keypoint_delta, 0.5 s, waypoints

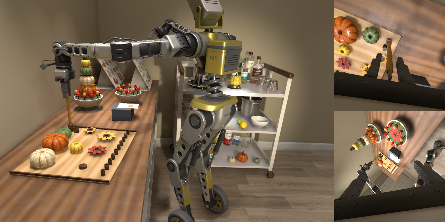R -76 125 1757, -45 65 -62, 65 71 28, 110. L -459 322 1077, 0 100 0, -5 0 100, 35. Base. Camera 520, 1 34 94, 100 -4 0

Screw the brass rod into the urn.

R500500500 L500500501501501472499500526 B500500500
